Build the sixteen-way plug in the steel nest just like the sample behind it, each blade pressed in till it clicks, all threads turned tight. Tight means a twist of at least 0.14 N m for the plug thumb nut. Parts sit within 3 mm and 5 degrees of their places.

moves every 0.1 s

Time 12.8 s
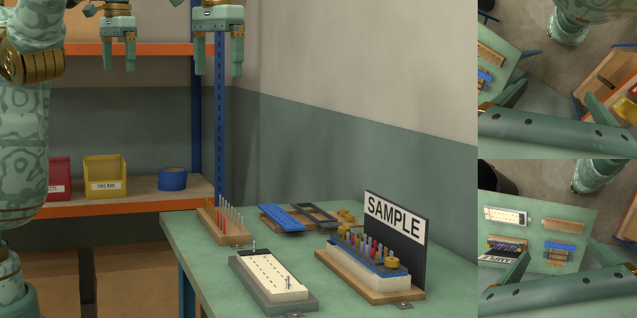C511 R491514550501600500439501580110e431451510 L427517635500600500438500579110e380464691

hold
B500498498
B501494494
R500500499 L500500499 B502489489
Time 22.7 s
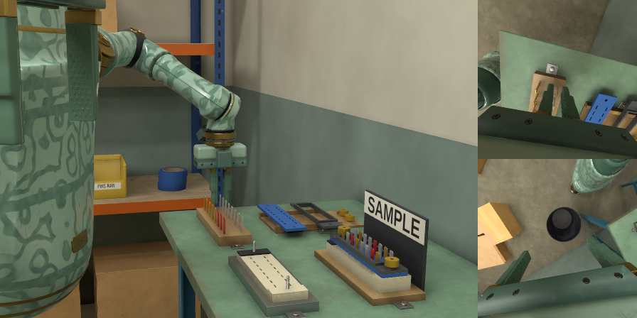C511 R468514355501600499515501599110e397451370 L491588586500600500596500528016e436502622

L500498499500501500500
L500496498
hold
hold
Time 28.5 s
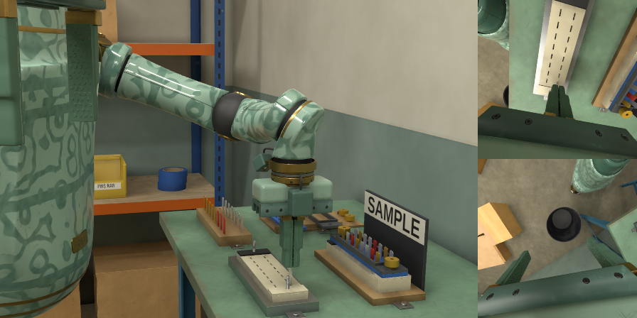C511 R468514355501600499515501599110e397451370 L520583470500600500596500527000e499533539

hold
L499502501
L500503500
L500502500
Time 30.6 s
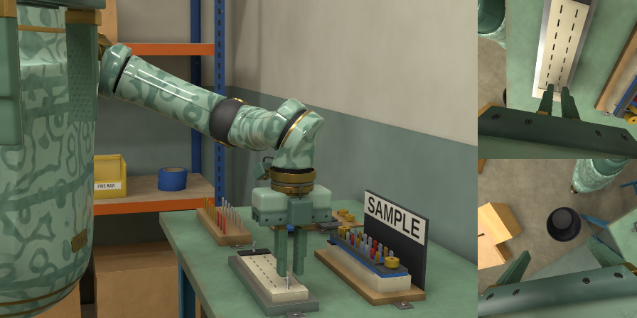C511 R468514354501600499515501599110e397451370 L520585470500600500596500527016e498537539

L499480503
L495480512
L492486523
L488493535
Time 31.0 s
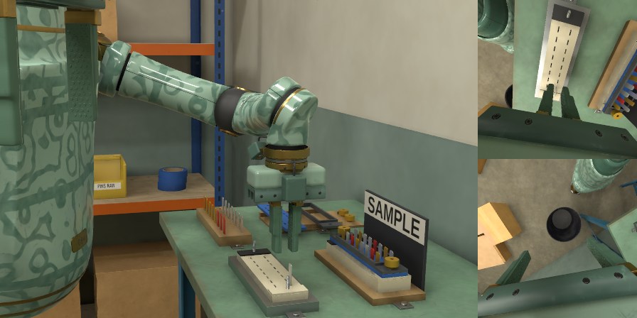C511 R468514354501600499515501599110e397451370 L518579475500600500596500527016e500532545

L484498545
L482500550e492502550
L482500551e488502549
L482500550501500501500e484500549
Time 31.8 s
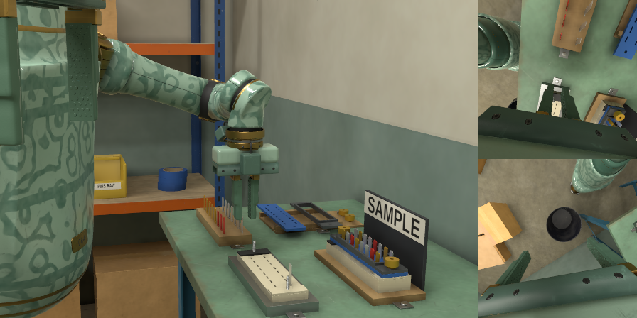C511 R468514355501600499515500599110e397451370 L503578520501600499596500527016e486530588

L482500551
L482500551
L482501550
L482500550
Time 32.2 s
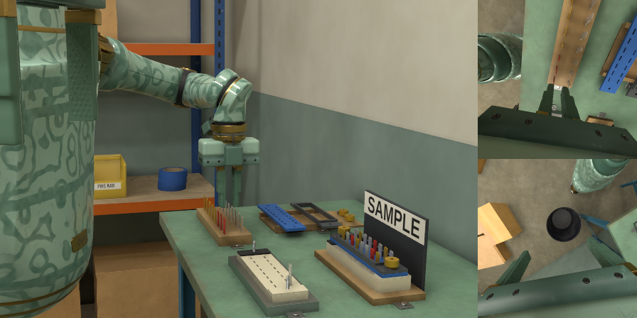C511 R468514355501600499515500599110e397451370 L496578542500600500596500527016e469525607

L483500550
L483500549
L483500547
L486501541500500500500
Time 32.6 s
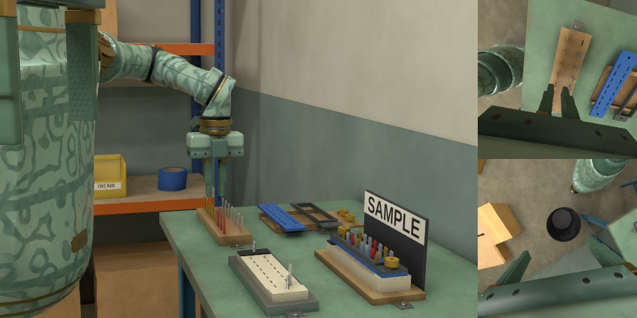C511 R468514355501600499515501599110e397451370 L488578563500600500596500527016e448511619

L489504532
L493513520
L497521510
L499520504
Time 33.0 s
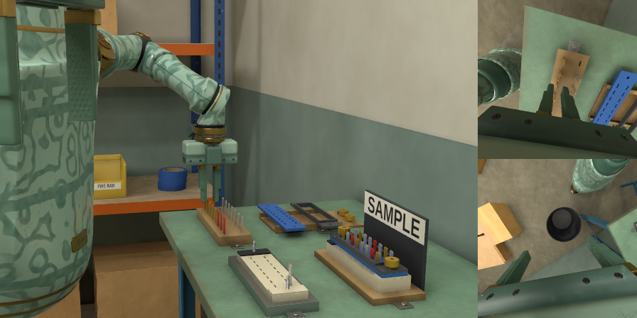C511 R468514355501600499515501599110e397451370 L486585570500600500596500527016e440505621

L499514501
L499507500
L500502500
hold
hold
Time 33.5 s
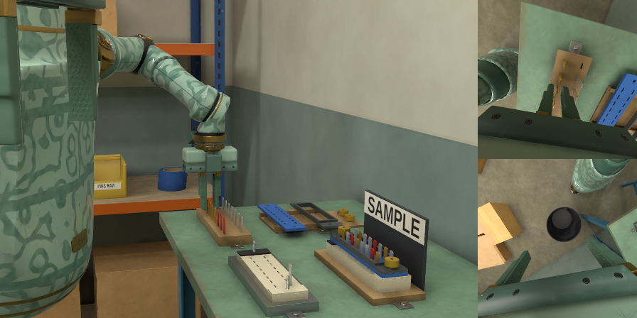C511 R468514355501600499515501599110e397451370 L486588571500600500596500527016e441506621

L500500500500500500485
hold
hold
hold
L499497500
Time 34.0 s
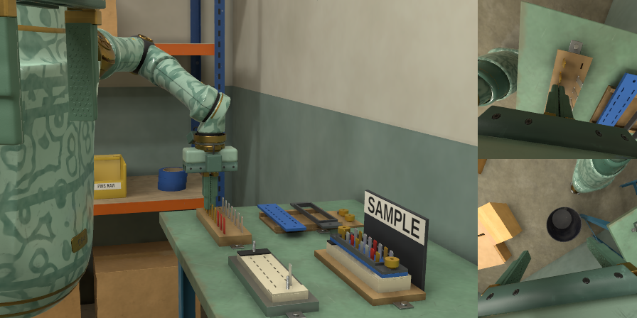C511 R468514355501600499515501599110e397451370 L486588571500600500596500527001e441506621

L499486500
L500475499
L501468497
L501468494
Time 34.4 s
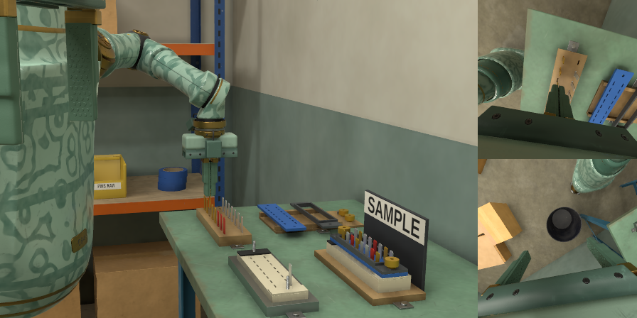C511 R468514355501600499515501599110e397451370 L486578570500600500596500527001e438503621

L504477484
L508488471
L512496460
L514499453
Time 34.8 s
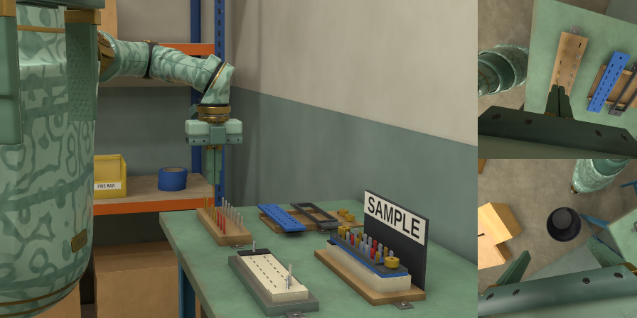C511 R468514355501600499515501599110e397451370 L489572558500600500596500527001e449511619

L515500449
L514500448
L514500449
L514500449
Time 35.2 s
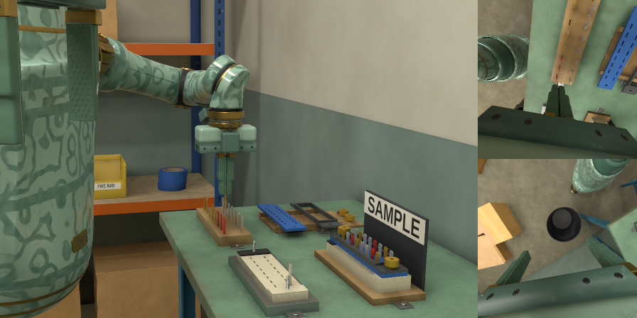C511 R468514355501600499515501599110e397451370 L495572539500600500596500527001e472526604

L514500449
L514499449
L514499449
L514500449
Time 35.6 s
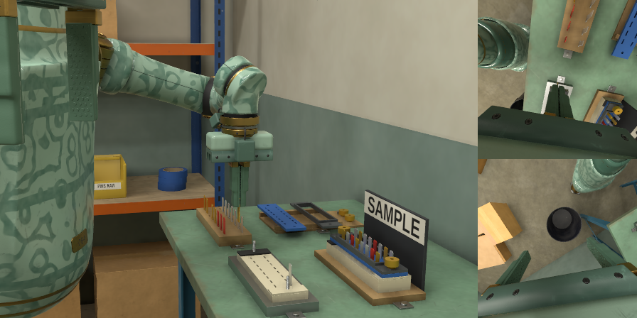C511 R468514355501600499515501599110e397451370 L501572516500600500596500527001e489529584

L514500449
L514500449e519504450
L515500449e515504449
L515500449e511502449
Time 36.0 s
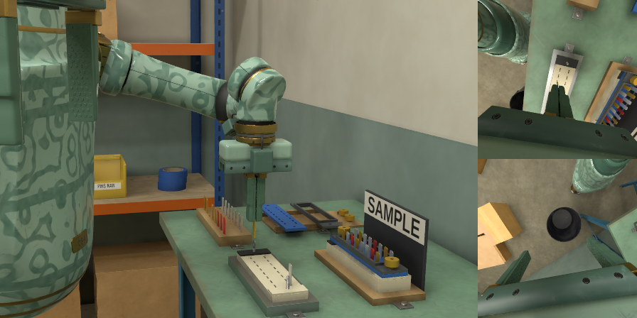C511 R468514355501600499515501599110e397451370 L508572491499600501596500527001e499530561

L514500452e507501452
L512503456e502504456
L510513466
L507521477
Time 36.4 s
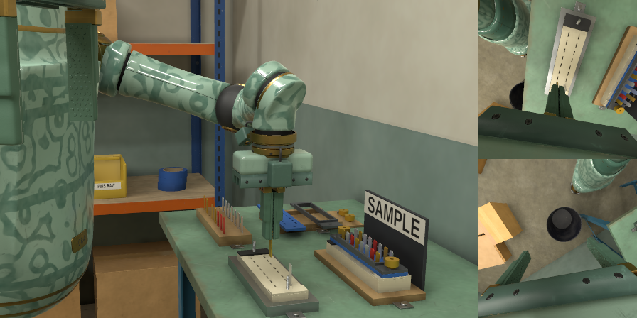C511 R468514354501600499515501599110e397451370 L513574472499600501596500527001e500531542

L504523489
L502519497
L500511501
L500504501
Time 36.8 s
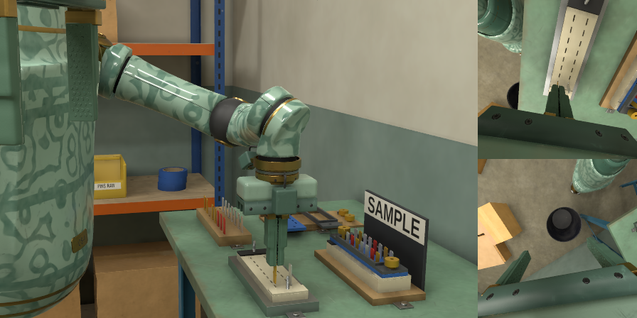C511 R468514355501600499515501599110e397451370 L514581468499600500596500527001e498536539

hold
hold
L500501501
L500502501
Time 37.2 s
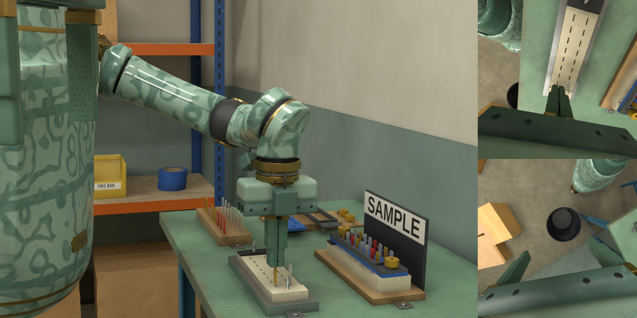C511 R468514354501600499515501599110e397451370 L514582469500600500596500527001e498537539

L500503501
L499503500
L499502500
hold
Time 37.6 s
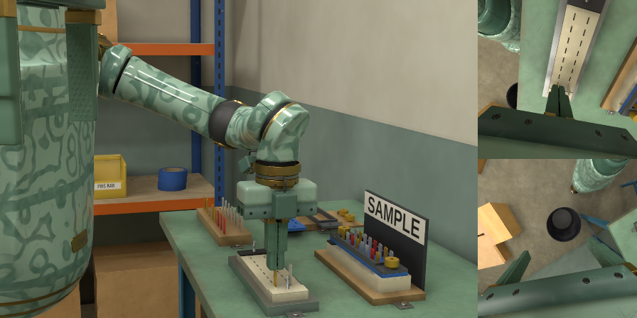C511 R468514354501600499515501599110e397451370 L514583469500600500596500527001e497538539

hold
hold
L500504500
L500508500
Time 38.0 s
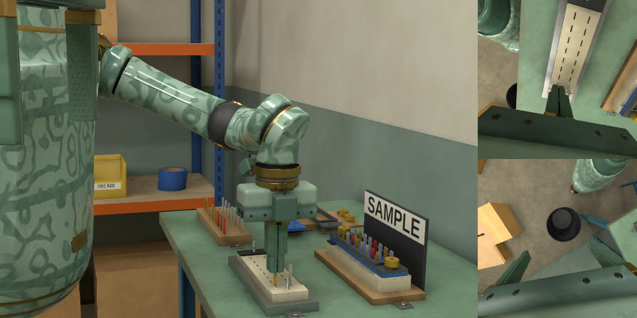C511 R468514354501600499515501599110e397451370 L514584469500600500596500527001e497538539

L500511500
L500511500
L499509501
hold
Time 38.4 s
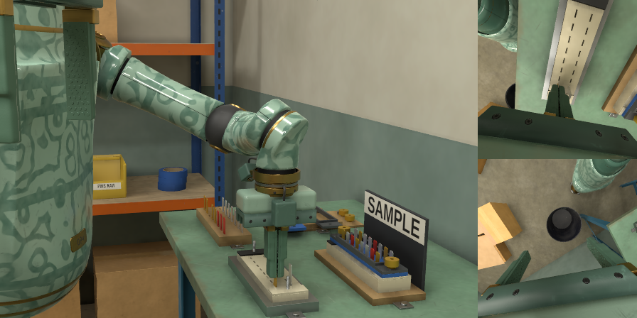C511 R467514355501600499515501599110e397451370 L514586469500600499596500527001e496539539

L500505501
L500502501501500500515
hold
hold
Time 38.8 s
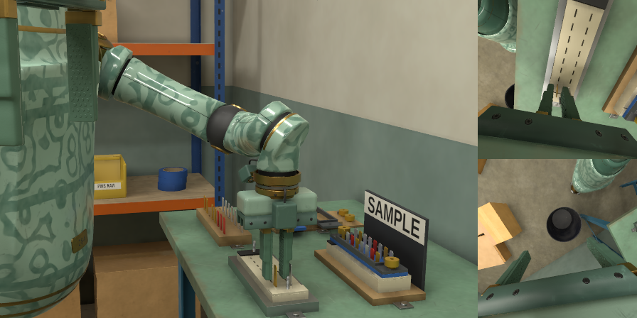C511 R468514354501600499515501599110e397451370 L515587469500600500596500527016e496539539

L499499500
L499496500
L499487501
L499479504e505490504
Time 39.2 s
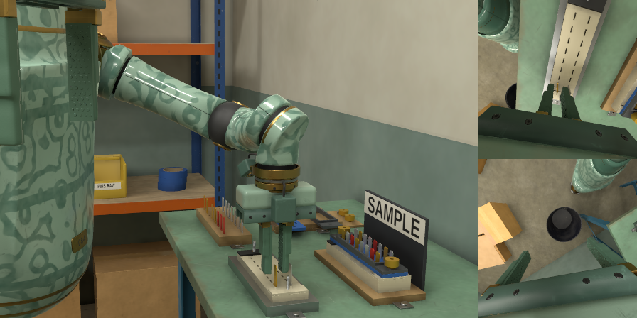C511 R468514354501600499515501599110e397451370 L514583469500600500596499527016e497538539

L496479513
L493485523
L490492537
L486498547500500501500
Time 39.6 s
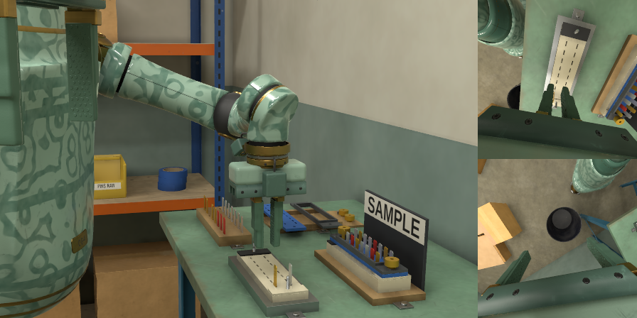C511 R468514354501600499515500599110e397451370 L512578478501600500596499527016e499534550

L484500552e491502551
L484501553e486502551
L484501553e483499551
L484500553e479497551
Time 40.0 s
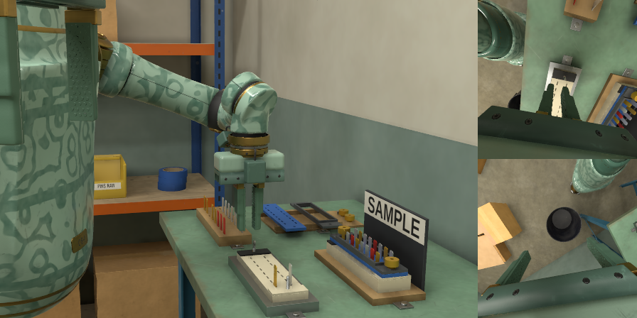C511 R468514354501600499515500599110e397451370 L504578504501600499596500527016e493535572

L484500554e475496550
L485500554e471494549
L484501553e466492548
L484500553e461489546
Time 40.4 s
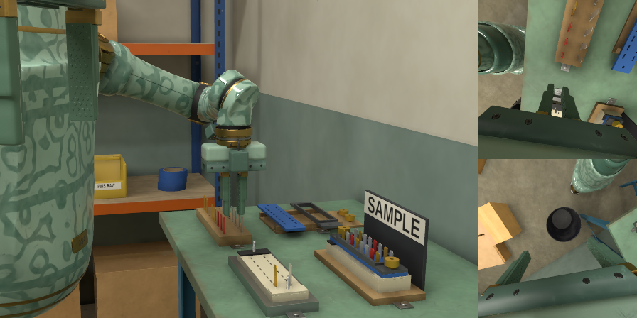C511 R468514355501600499515500599110e397451370 L499578524501600499596500527016e480533594

L484500553
L485500553
L485500552
L485500551
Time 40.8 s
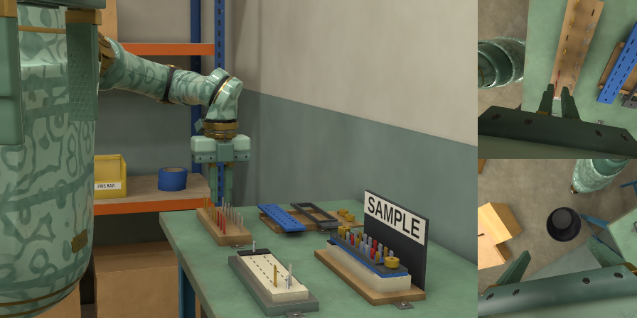C511 R468514355501600499515500599110e397451370 L491578550500600500596500527016e460523613

L487501545
L490503535
L494512523
L497520512
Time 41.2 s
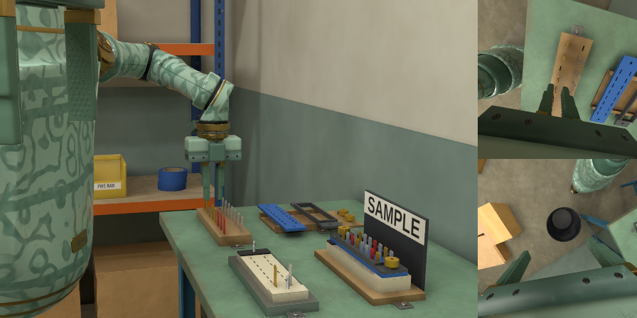C511 R467514355501600499515501599110e397451370 L488581563500600500596500527016e445510620

L499520505
L500515501
L499508500
hold
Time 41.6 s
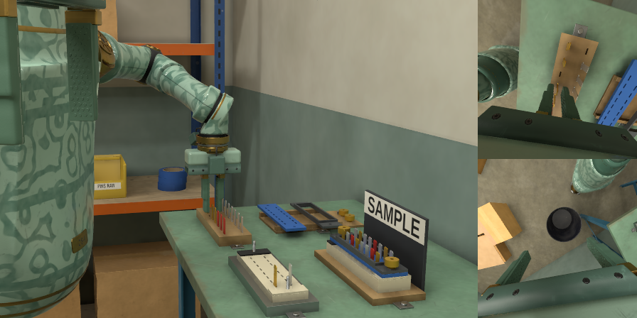C511 R468514355501600499515501599110e397451370 L487587564500600500596500527016e446512620

hold
hold
hold
L500500500500500500484
hold
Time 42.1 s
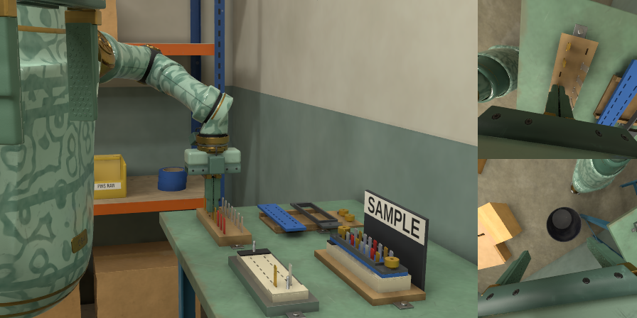C511 R468514355501600499515501599110e397451370 L488587564500600500596500527001e446512620

hold
hold
L500497500
L500487500
L500475500
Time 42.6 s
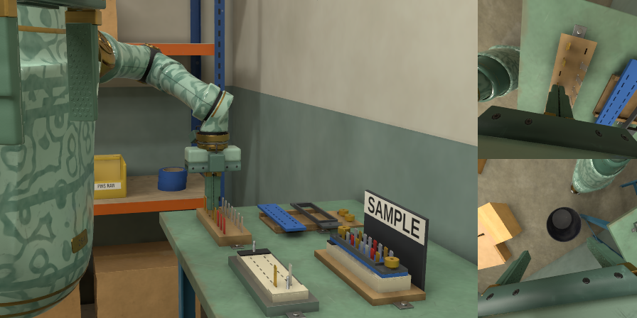C511 R468514355501600499515501599110e397451370 L488585564500600500596500527000e445511620

L500468498
L501468494
L506477483
L510488471
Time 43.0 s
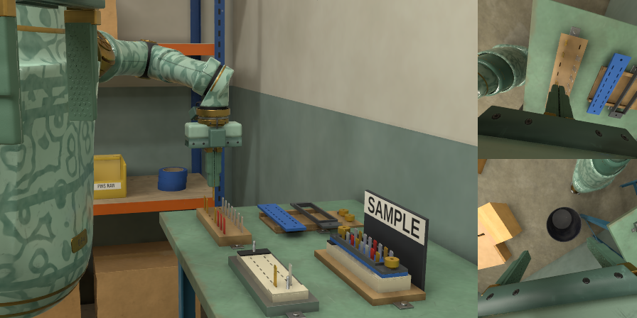C511 R467514355501600499515501599110e397451370 L489572561500600500596500527000e447510620

L514496460
L517500453
L518500450
L518500449
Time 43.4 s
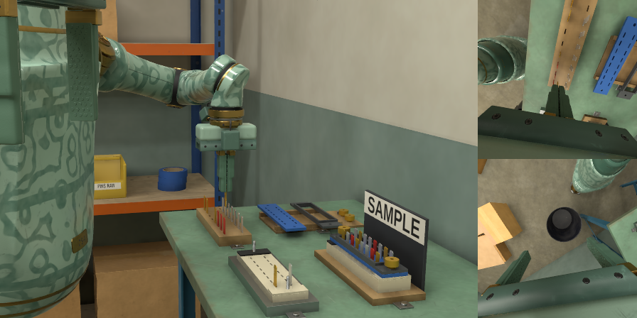C511 R468514355501600499515501599110e397451370 L495571544500600500596500527000e468526607

L517500450
L517499450
L517499449
L517500449
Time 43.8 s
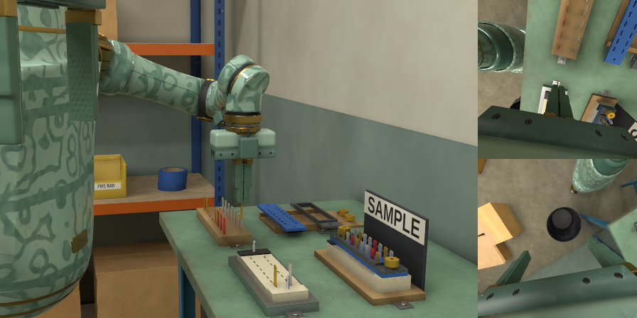C511 R468514355501600499515501599110e397451370 L503571519499600500596500527000e486531588

L518500449
L518500450
L518500450e517504451
L517500450e513505450
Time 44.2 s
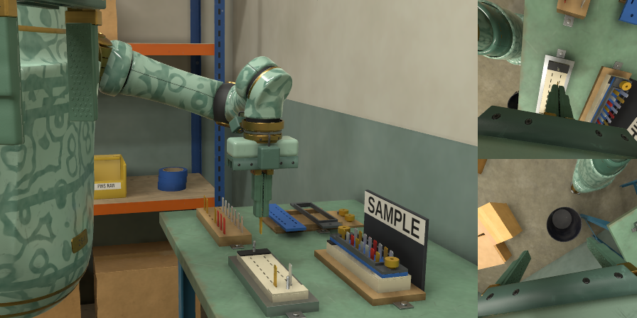C511 R468514355501600499515501599110e397451370 L511571496499600501596500527000e497531566

L517500452e509503452
L516503457e505504456
L512512466
L508521476
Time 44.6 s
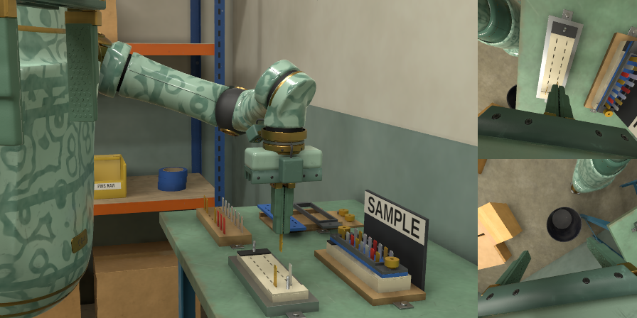C511 R468514354501600499515501599110e397451370 L518574478499600501596501527000e499533546

L505523488
L502519497
L501511501
L500504501
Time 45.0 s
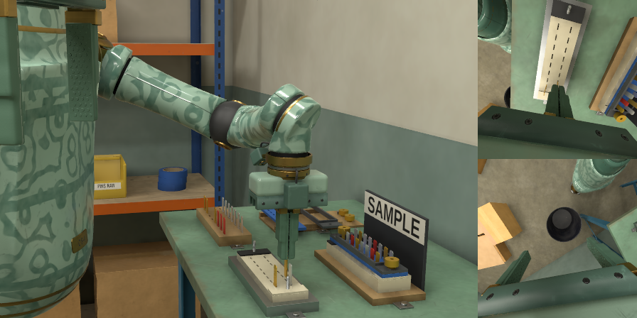C511 R468514355501600499515501599110e397451370 L519581474499600500596500527000e497538543

hold
hold
L500501501
L500502501
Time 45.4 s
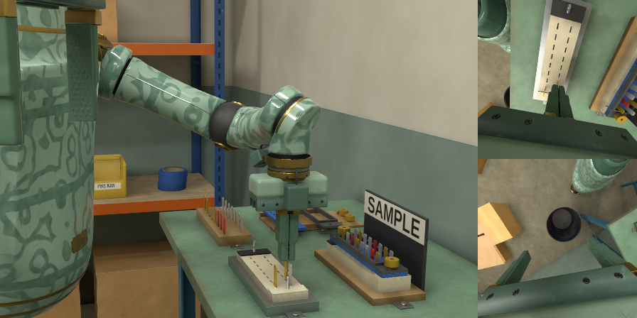C511 R468514355501600499515501599110e397451370 L519582474500600500596500527000e497539543

L500504500
L500504500
hold
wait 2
L500500500
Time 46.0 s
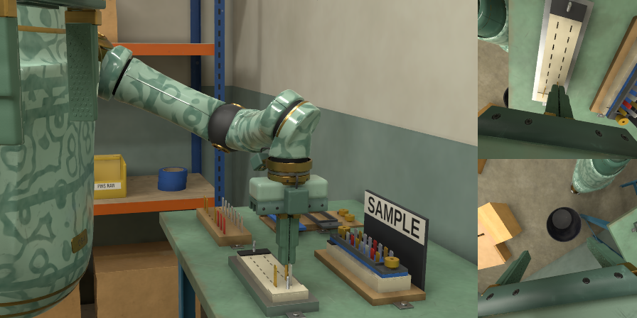C511 R468514355501600499515501599110e397451370 L519583474500600500596500527000e497539543

L500501500
L499504500
L499507500
L500510500
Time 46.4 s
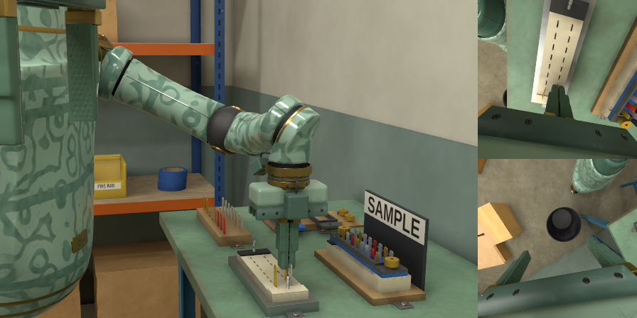C511 R468514355501600499515501599110e397451370 L519586474500600500596500527001e496541543

L500511500
L500510501
L500509501
L500505501
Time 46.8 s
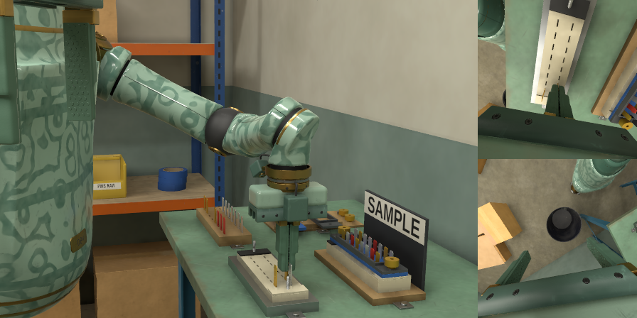C511 R467514355501600499515501599110e397451370 L519586474500600500596500527001e496541543

L500502501500500500515
hold
hold
L499499500
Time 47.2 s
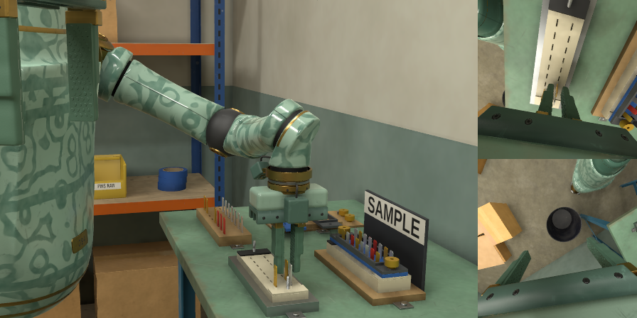C511 R468514355501600499515501599110e397451370 L519587475500600500596500527016e496542543

L499497500
L499488501e502495499
L499480503e505490502
L496480511
